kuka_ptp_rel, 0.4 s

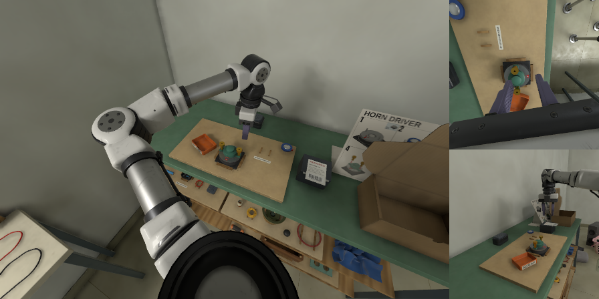R joints -47 100 79 106 77 98 42, 709 -54 1025, 0 0 -100, -98 22 0, 42. Torso joints 643. Base. Camera 249 4 1433, 67 3 -74, 5 -100 0

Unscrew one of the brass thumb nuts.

PTP_REL {A1 0.76, A2 -4.53, A3 1.72, A4 -2.76, A5 5.17, A6 -0.03, A7 46.67}
